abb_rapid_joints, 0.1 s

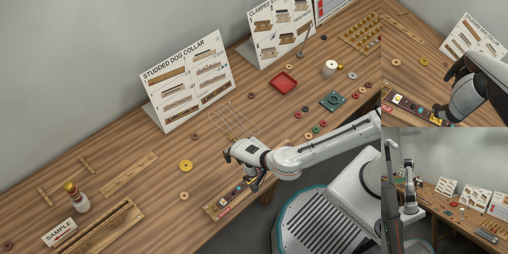R joints -59 10 115 -67 53 82, 450 411 151, 7 1 -100, 100 -3 7, 45, tips 21 21 176, 21 112 176, 9 62 105, -14 57 93, -30 56 84. Torso joints 513. Base. Camera 135 929 1361, 40 -36 -85, -67 -74 0
MoveAbsJ [-58.6,9.6,115.3,-66.9,52.7,82.0], vmax, fine, tool0;
g_MoveTo 44.7;
Set_thumb [21.0,21.1,175.7];
Set_index [21.0,112.3,176.0];
Set_middle [9.2,61.8,104.9];
Set_ring [-14.1,57.0,93.5];
Set_little [-30.2,55.6,84.5];
Set_torso [512.6];
Set_base [0.0,0.0,0.0];

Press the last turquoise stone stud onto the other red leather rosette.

Stop;
